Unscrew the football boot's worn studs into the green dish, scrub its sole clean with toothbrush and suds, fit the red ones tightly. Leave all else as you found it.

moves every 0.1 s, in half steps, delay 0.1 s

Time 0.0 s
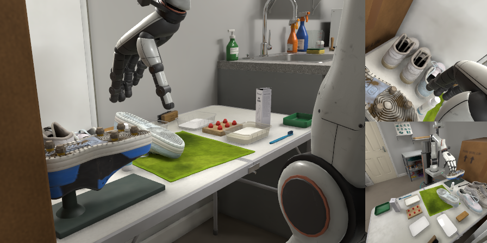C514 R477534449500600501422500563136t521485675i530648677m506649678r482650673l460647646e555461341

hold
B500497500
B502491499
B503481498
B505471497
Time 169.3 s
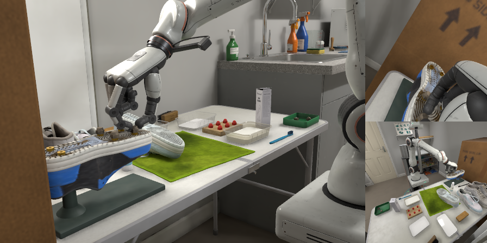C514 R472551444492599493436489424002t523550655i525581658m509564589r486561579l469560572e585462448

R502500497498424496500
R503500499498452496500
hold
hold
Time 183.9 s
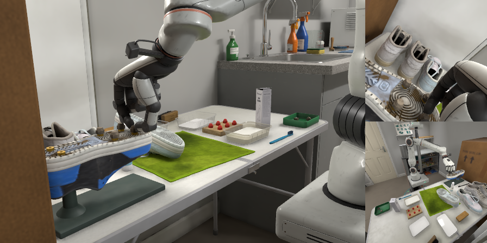C514 R473551444492599509427488567002t523548654i526581657m509562590r486559580l469559573e600460440

R502502504497438501500
R502502504499448502500
R503502502499458502500
R502500501499464502500
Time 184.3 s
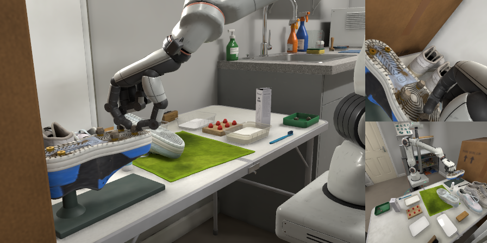C514 R473551444489599504405488529003t524548654i526582657m509563589r486560580l469559573e611460442

R501500503499470502500
R501500503499472502500
R502500501499474502500
R502500501500474500500
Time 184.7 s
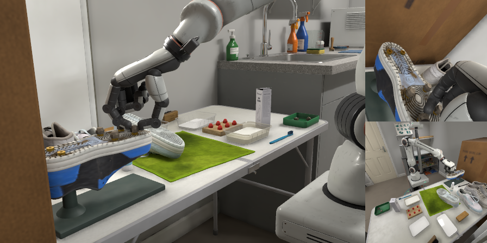C514 R472551444488599502401488507003t523549654i526582657m509563589r486560580l469559573e612460441

R502502501500474500500
R502502501497472501500
R502502501497470501500
R502502501498466499500
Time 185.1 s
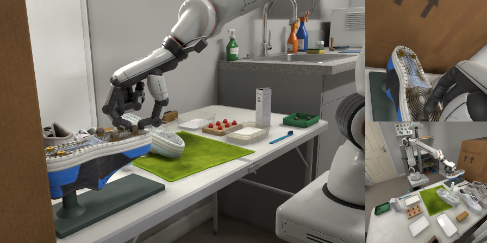C514 R472551444488599499402488486003t523549654i526582657m509563589r486560580l469559573e610460441

R502500501498462499500
R500500500498454499500
R500500500500446500500
R500500500498438499500
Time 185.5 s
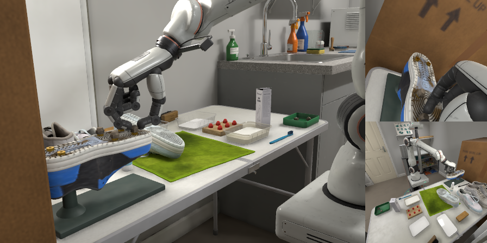C514 R472551444489599496411489456003t523548654i526582657m509563589r486560580l469559573e603460442

R500500500498428499500
R500500500497420498500
R498500499497414498500
R499500497497410498500t503510497i502491496r499501499
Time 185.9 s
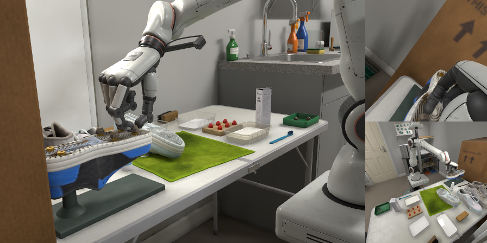C514 R472551444494599491456489411003t524548654i526581657m509563589r486560580l469559573e580464450

R501500498499410497500
R501500498500416496500
R501500498499428495500
R501502498499452495500
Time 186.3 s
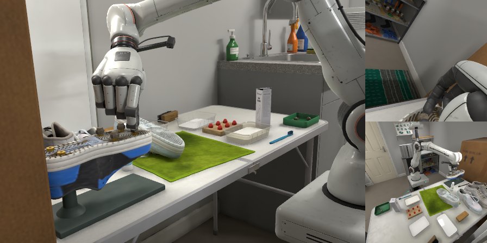C514 R472551443499599489510489401002t525549655i526582657m509563589r485561580l469559573e563471454

hold
hold
R504500500501500498500t501508496i501491495l500501500
R504498500501504498500t500504498i500496498l500501500
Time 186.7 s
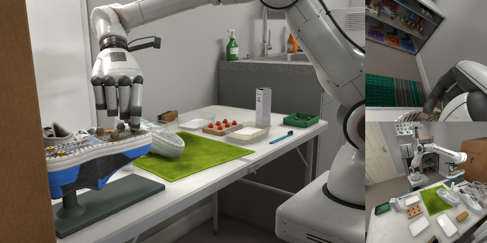C514 R472551443502599489524488404002t525549655i526582658m509563589r485561579l469559573e556476455

R503494502501530498500t500499500i501500500l500499500
R503488502500558500500i500502500l501499500
R505488503500578500500t501498500i500503500
R505492503501588503500t500497500i499503500
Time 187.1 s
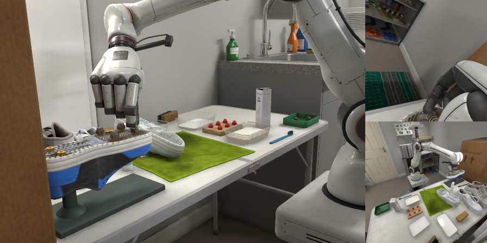C514 R472550443500599488496488401004t525548655i526583657m509563589r485561579l469559572e562472454

R505496503501592503500t500496500i499506500m500499507r500499502l500499502
R505496503502590504500t499499500i499504500m500499508r500497509l501497508
R507496504502586504500i500502499m500500509r500498507l501498505
R508496502502580504500i500500499m499500508
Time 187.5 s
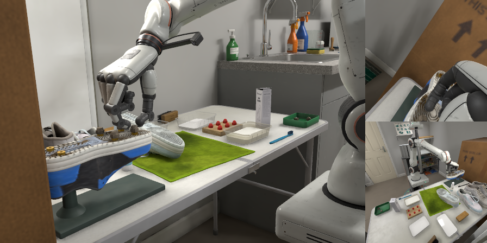C514 R472550444493599492429489430009t525545655i525588657m509562598r486558586l469556578e590461446

R506496501502568504500m499499507r500500503l501498504
R503496502502558504500m500500503
R503496502502552504500m500500502r500500503
R504498500503546502500m500500502r500500503l501501502
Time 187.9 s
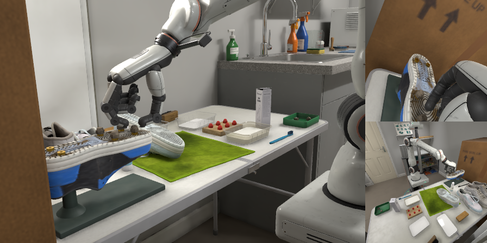C514 R472550445490599496406489469008t524545655i525588657m509562604r486558590l469554582e605460441

R504498500503540502500r500500503l501501502
R502496501503536502500r500500503
R502496501502532501500r500499502
R503496499502530501500
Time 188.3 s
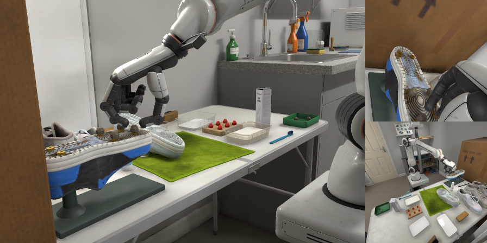C514 R472550445489599499401489493008t524545655i525588657m509561605r486558593l470555584e610460441

R503498499502530501500
R503496499502528501500
R502498501502528501500
R502498501502532501500
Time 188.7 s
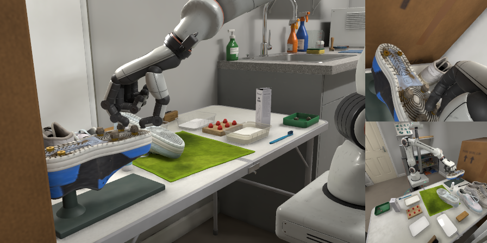C514 R473550445488599501402488515008t524545655i525588657m509561605r486557594l470555584e613461441

R503498499503538499500
R503498499503546499500
R500498500502554501500
R500498500502568501500
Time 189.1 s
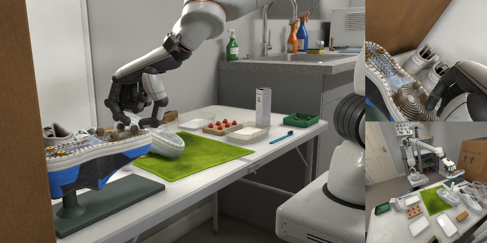C514 R473549444489599505411488545008t524545655i525588657m509561605r486557594l470555584e611460442

R501498498503578499500
R501498498503582499500
R501500498501584498500
R502504497502586497500
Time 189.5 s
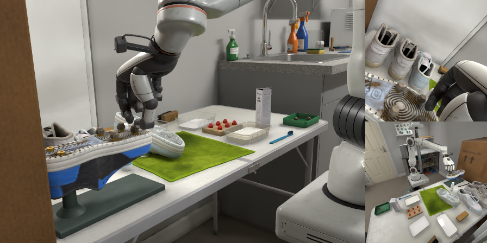C514 R473549445493599511458487590008t524545655i525588657m509561605r486557594l470555584e592461438

R502508497500588496500
R502510497500586496500
R502510497499578497500
R502510497499550497500
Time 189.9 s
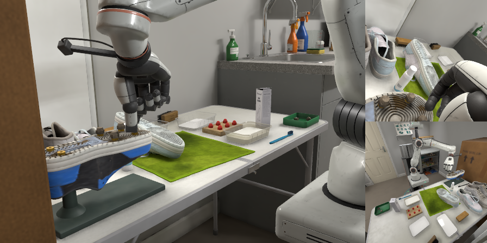C514 R474550444500599513520487597008t524545655i525588657m509561605r486557594l470555584e569468431

R503506499499518497500
hold
R503498499499500497500
hold
